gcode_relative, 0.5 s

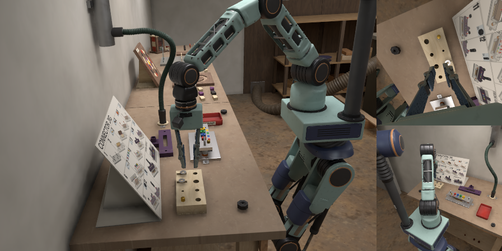R 508 300 984, -1 0 -100, 100 -7 -1, 26. Base. Camera 515 1208 1503, -1 -92 -40, -100 3 -5

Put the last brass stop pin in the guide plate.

G91 G1 X23.6 Y74.8 Z-18.3 A0.2 B0.1 C3.4 S25.6
